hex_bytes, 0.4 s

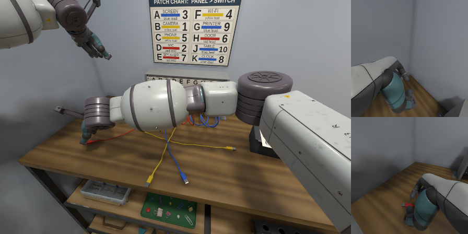R -370 402 449, -53 84 -7, -12 1 99, 14, tips 24 34 133, 26 82 136, 9 54 93. L -324 141 690, 33 83 46, 81 0 -58, 14, tips 24 -34 133, 26 -83 135, 8 -54 93. Base. Head -5 34. Camera 457, 0 56 83, 100 0 0

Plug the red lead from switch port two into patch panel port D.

7B07FE8A780E7EE7F8E37800800800800800800800800800800800800800800800E11800800800800800800800800800800800800800800
